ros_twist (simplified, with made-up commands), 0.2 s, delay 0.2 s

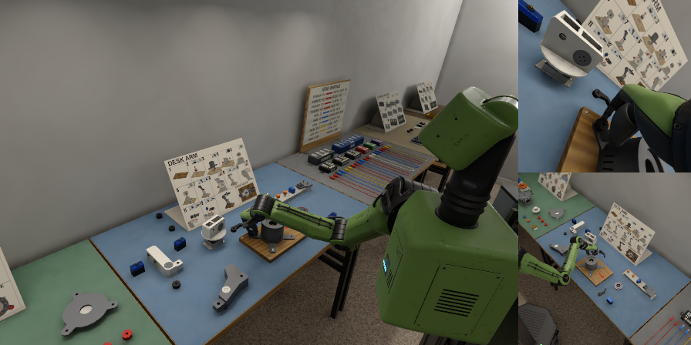R 496 -463 39, -16 -16 -97, 71 -71 0, 7, tips 7 32 123, 16 63 125, 7 44 70, -10 42 61. Base. Camera 322 517 826, 14 -87 -46, -98 -19 6

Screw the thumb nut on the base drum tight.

twist: {linear: {x: 0.000, y: 0.000, z: 0.000}, angular: {x: 0.00, y: 0.00, z: 0.00}}
gripper: {position: 0.016}
thumb: {thumb_x: 0.000, thumb_y: -0.024, thumb_z: 0.005}
index: {index_x: -0.006, index_y: 0.026, index_z: 0.006}
middle: {middle_x: 0.000, middle_y: 0.000, middle_z: 0.000}
ring: {ring_x: 0.000, ring_y: 0.000, ring_z: 0.000}
cmd_vel: {linear: {x: 0.000, y: 0.000}, angular: {z: 0.00}}
